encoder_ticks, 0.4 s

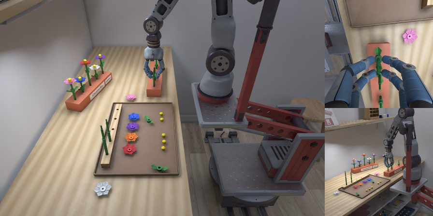R joints 15 5 142 0 33 -11, 604 -79 114, 0 0 -100, 100 -6 0, 15, tips 18 -16 146, 18 15 147, -18 13 146, -18 -13 146. Torso joints 358. Base. Camera 576 927 658, -1 -80 -60, -100 1 1
2213,2100,3665,2048,2428,1923,15,18,-16,146,18,15,147,-18,13,146,-18,-13,146,358,0,0,2048

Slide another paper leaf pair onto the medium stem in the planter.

2214,2104,3666,2048,2422,1922,11,18,-15,147,18,13,147,-18,14,146,-18,-14,146,358,0,0,2048
